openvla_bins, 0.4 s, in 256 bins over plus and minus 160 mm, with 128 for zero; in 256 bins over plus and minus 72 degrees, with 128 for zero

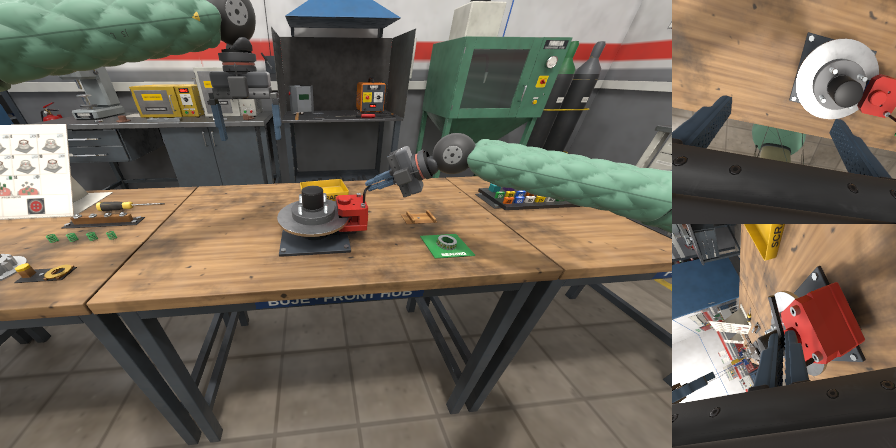R 96 -105 659, -80 24 54, 45 85 29, 5. L -194 -205 558, 0 85 52, 99 -5 9, 110. Base. Head -6 31. Camera 408, 0 -85 -53

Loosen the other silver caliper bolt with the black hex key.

129 120 127 127 134 129 0 128 128 128 128 128 128 255 128 128 128 128 128
